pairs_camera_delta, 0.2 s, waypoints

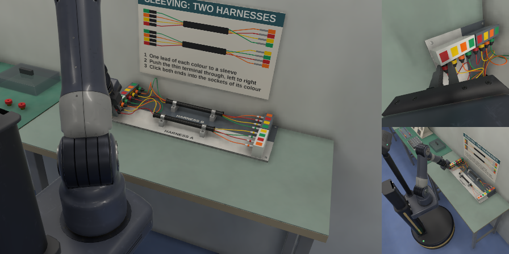R -259 -57 1230, 13 47 87, 34 -85 41, 15. Base. Camera 691, 6 -83 -55

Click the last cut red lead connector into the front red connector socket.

position x=-10 y=-3 z=+3 rotation rx=+0.4 ry=-0.8 rz=+0.2 grip=-14 | base forward=+0 left=+0 turn_left=+0.0
